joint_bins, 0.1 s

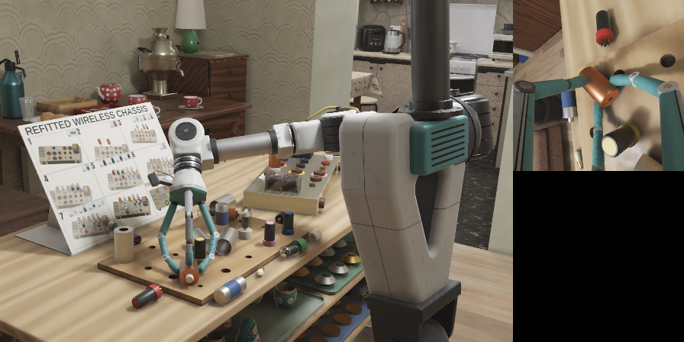R joints 83 28 -90 80 -55 82 -95, 455 66 39, -55 46 -70, 53 -45 -72, 37, tips 0 -25 199, 23 12 199, -22 12 199. Torso joints 250. Base. Camera -365 789 548, 64 -71 -28, -74 -68 3

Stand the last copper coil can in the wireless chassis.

128 128 128 128 128 128 128 30 128 128 128 127 127 128 129 127 127 128 128 128 128
